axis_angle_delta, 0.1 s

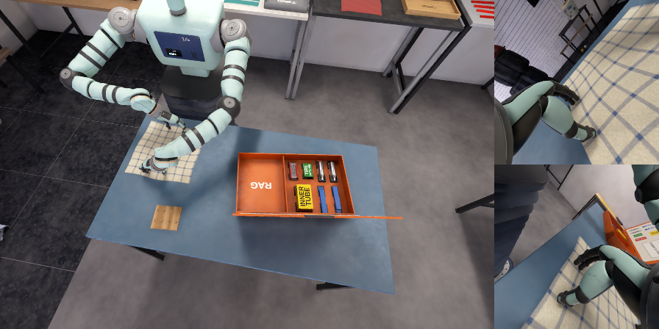R 351 -6 14, 0 3 -100, 4 100 3, 58, tips 12 4 104, 18 75 105, 3 74 105. L 583 -19 15, 0 -3 -100, 4 100 -3, 58, tips 13 -5 105, 17 -75 105, 4 -75 105. Base. Camera 967 409 879, -49 -6 -87, -16 99 2

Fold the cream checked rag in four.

right position: 0.0 0.0 -0.1; gripper: 5.6; thumb: 0.0 0.3 0.0; index: 0.0 -0.3 0.0; middle: 0.1 -0.2 0.0
left position: 0.0 0.0 -0.3; gripper: 5.6; thumb: 0.0 -0.2 0.0; index: 0.0 0.2 0.0; middle: 0.0 0.2 0.0
base: 0.0 0.0 0.0
